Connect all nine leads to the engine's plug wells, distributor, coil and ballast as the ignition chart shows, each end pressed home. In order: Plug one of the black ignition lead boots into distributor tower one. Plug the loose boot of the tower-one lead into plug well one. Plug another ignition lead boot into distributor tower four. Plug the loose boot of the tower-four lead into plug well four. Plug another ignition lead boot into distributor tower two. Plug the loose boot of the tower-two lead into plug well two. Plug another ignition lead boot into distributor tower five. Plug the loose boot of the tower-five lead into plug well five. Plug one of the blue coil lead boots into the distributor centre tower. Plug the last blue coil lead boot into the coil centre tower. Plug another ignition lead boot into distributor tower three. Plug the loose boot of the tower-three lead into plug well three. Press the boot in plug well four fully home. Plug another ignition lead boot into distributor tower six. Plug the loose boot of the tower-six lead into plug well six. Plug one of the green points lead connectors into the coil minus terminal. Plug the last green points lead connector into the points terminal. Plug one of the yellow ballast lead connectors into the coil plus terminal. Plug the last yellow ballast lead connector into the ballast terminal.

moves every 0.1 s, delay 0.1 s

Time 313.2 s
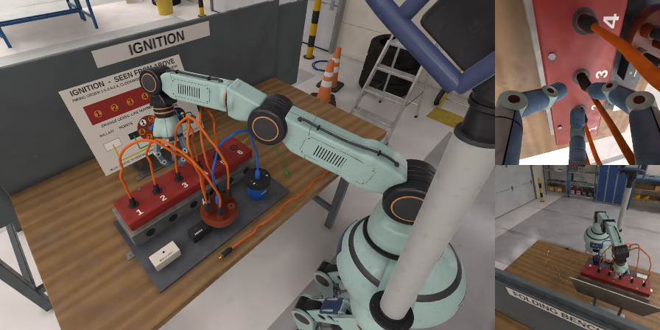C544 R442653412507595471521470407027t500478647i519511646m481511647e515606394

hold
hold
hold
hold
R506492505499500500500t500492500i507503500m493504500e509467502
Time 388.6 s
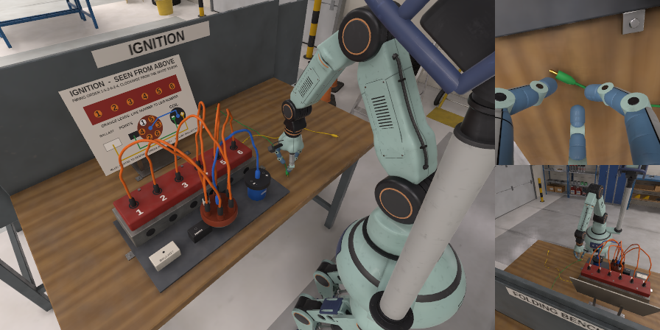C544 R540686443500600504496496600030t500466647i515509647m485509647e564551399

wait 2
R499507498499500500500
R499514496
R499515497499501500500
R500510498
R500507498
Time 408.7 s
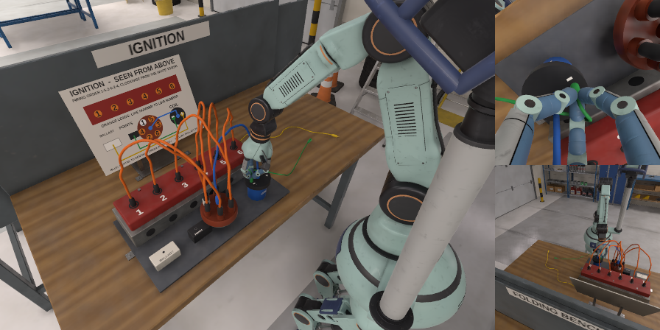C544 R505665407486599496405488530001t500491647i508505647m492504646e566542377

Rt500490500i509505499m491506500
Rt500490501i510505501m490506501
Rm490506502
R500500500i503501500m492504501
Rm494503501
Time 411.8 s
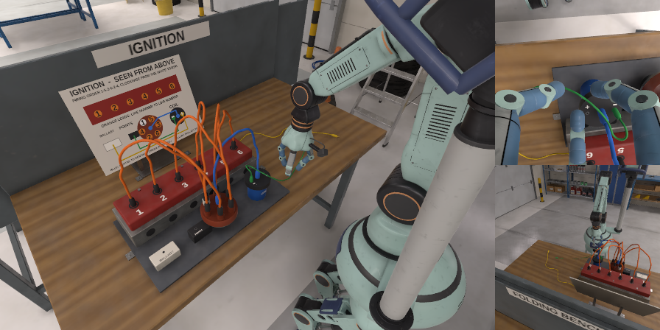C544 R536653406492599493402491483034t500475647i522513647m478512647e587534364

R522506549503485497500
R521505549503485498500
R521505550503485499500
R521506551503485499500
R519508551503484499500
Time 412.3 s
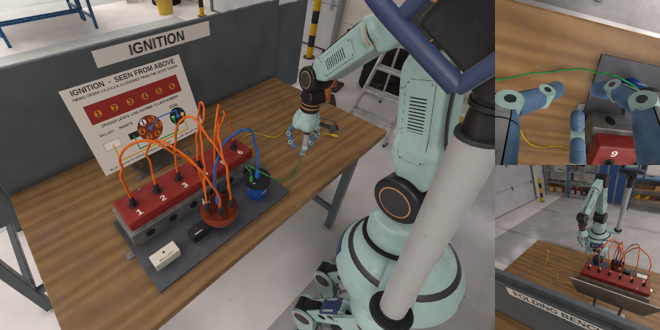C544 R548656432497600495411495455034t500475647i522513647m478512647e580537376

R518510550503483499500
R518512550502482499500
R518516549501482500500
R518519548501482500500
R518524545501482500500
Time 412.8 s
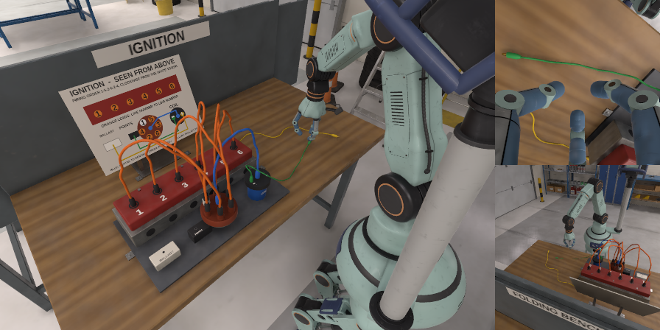C544 R558662459498600497430496429034t500475647i522513647m478512647e577545396

R517528541501483500500
R516534535501486500500
R513538527501489500500
R508536517501494500500
R504529508
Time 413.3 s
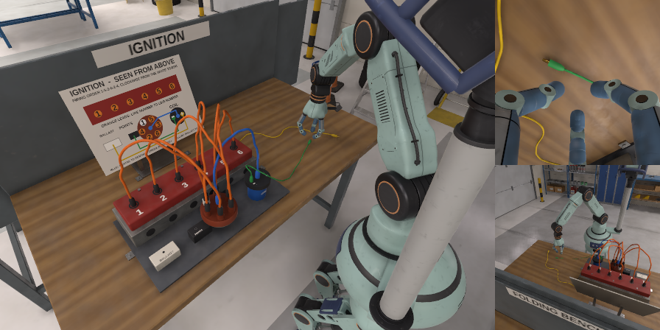C544 R568680480498600496454495411034t500475647i522513647m478512647e578561419

R502517503
R501506501501500500500
R500501500
hold
Rt500492500i495497501m504498501
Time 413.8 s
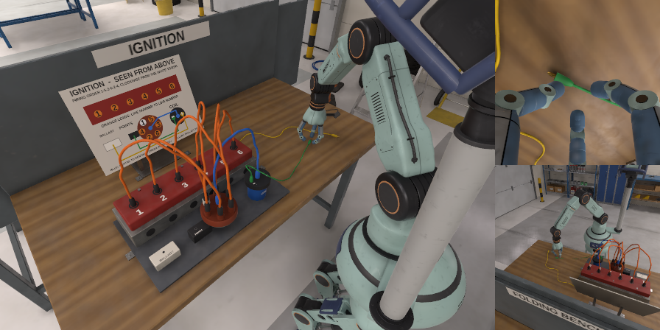C544 R568686481498600497454496411034t500475647i522513647m478512647e577563421

hold
Rt500493500i495497500m505497500
Ri496498499m504497499
Rm503498499
hold
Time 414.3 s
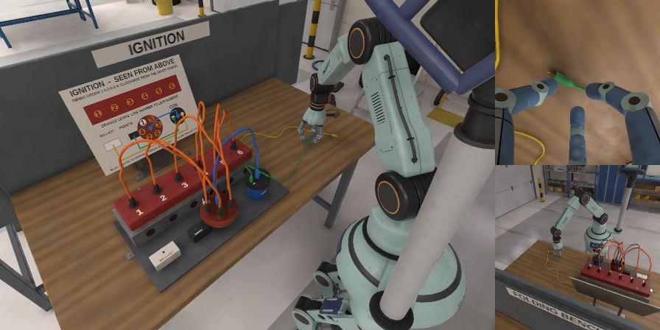C544 R568686481498600497454496411031t500466647i516509647m484509647e577563421

hold
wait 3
R500507503
R500514506501500500500
R501514505
R501510502
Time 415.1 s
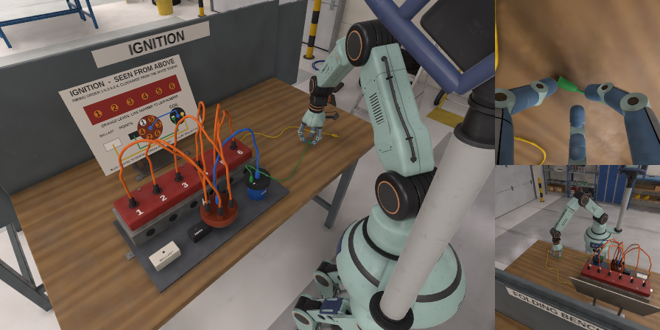C544 R568690483498600497454497411030t500466647i515509647m485509646e577565423

R501508501
R500506501
hold
Rt500501499
R500501499t500502499
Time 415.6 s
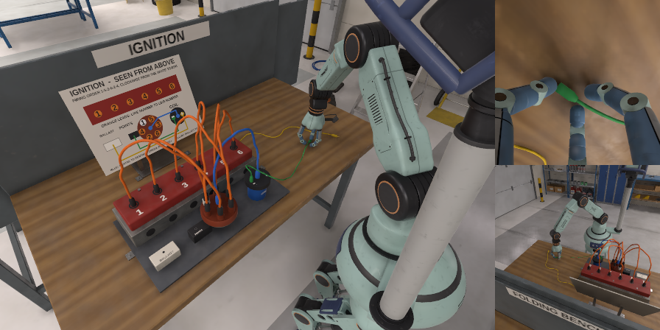C544 R569692484498600498454497411030t500466647i515509647m485509646e577568425

hold
Rt500502500
Ri496498500m504498500
Rt500500501
Rt500499501i496498500m504498500
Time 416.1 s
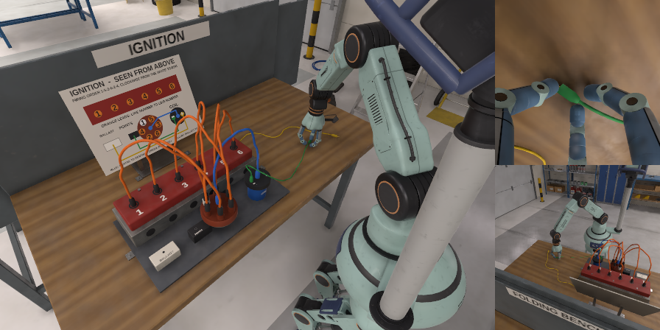C544 R569693483498600498454497411025t500468646i513508647m487507647e577568425

Rt500498501i496498500m504498500
Rt500497501i496498500m504498500
Rt500496500i496497499m504498500
Rt500496500
Ri497498499m503498499
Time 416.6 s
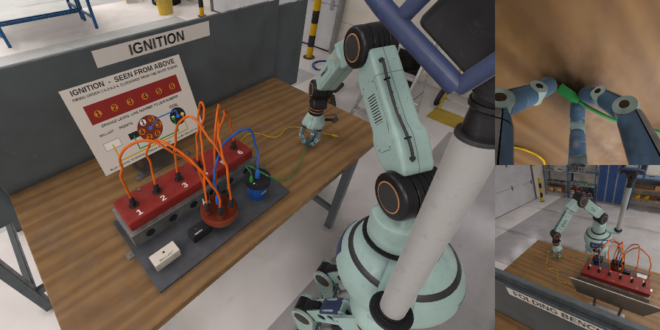C544 R569693483498600498454497411021t500465647i509505647m491505647e577567425

Rt500500499i496497499m504497499
Rt500504499i495497499m505497499
Rt500506499i494498498m506498498
Rt500508499m507499497
Rt500508499i493499497m507500497
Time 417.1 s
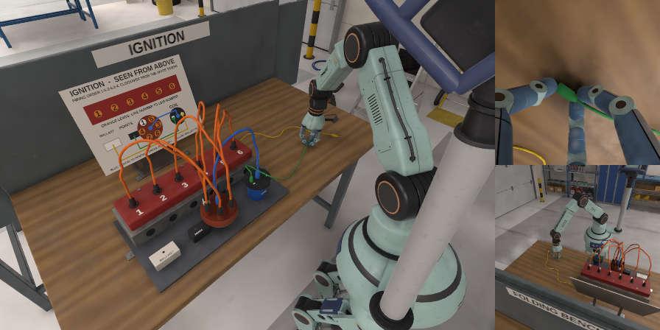C544 R569693483498600498454497411018t500466646i508504648m492504648e577567425

R500501500501501499500
R500501499506501496500
R499501497512500493500
R498500497515500492500
R498500497516500492500
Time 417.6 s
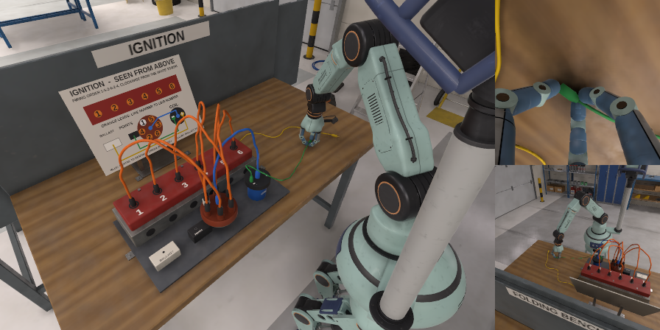C544 R569693483507599513454515413016t500471646i508505648m492505648e574564421

R498500498513499493500t500493501i499498498m501498498
R498500498509499495500t500488502i500499499
R499500498508500496500t500488502i500500499
R498500498508500496500t500498500i498500498m503499498
R499501498508500496500t500503500i496500498m504500498
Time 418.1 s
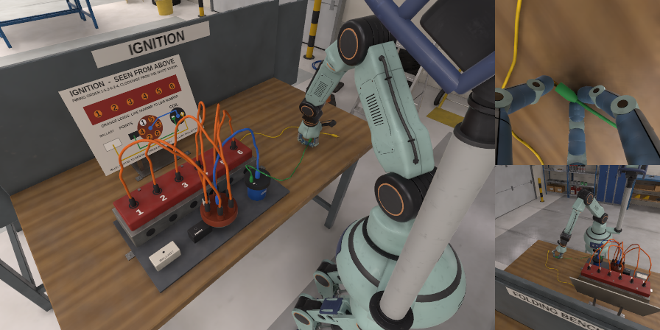C544 R569693483517593532457536417022t500461647i509504647m492504646e569562417

R499501498508500496500t500505499i495500498m505500498
R500500498508501496500i494501499m505501499
R499500499508501495500
R499501498511500493500m505500500
R499502498515500492500i494499498
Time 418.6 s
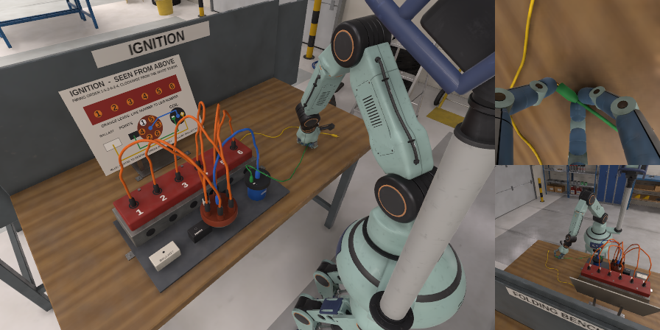C544 R569693482526584547461554425018t500466646i507505647m493505647e565563415

R499502498516500492500m505499499
R499502499516500492500i493499498m505499498
R499502499517500491500t500501501i493498497m503500498
R499502498517500491500t500502500m501500498
R499501498517500491500i495499497m500501499
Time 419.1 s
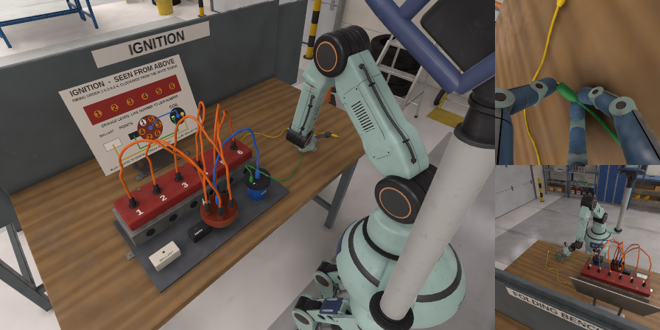C544 R568693482536564568471577443018t500466647i507504647m492504648e557568416

R500501499515500492500i497499498m501501499
R500501499510500495500t500499500i500500499m502500499
Ri502500500m501499499
Ri502500501m501499500
Ri502500501
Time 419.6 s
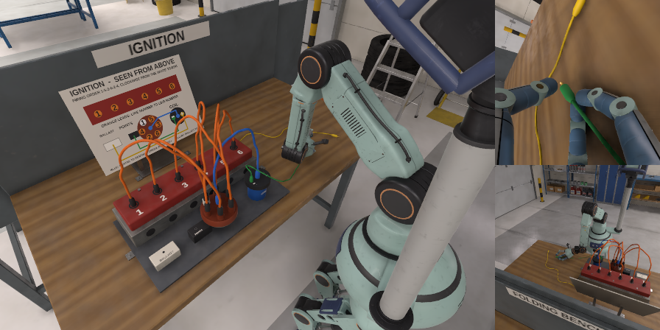C544 R568692482540547578478588458017t500466647i506504646m492505647e549577418

hold
hold
hold
Rt500506500
Rt500504502
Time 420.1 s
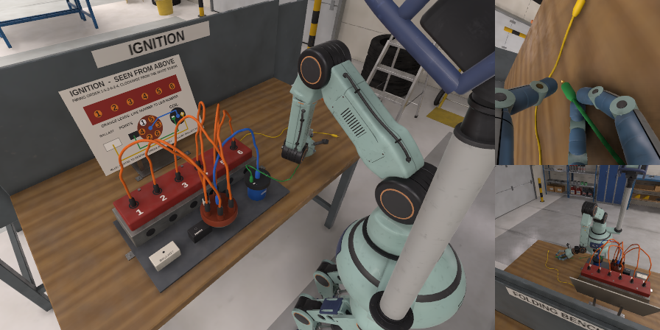C544 R568692482541547578478588458017t500467647i507504647m492505647e549577418

Rt500504502
Rt500504502
Rt500504501
Rt500505501
Rt500507500
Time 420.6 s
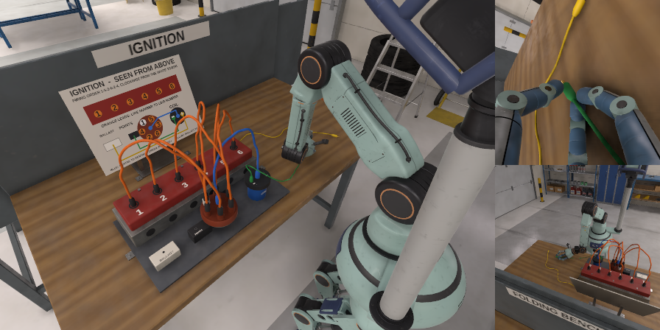C544 R568692482541547578478588458012t500474649i507504647m492505647e549577418

Rt500508499
Rt500509498
Rt500509498
Rt500509498m502498499
Rt500509498m502497498
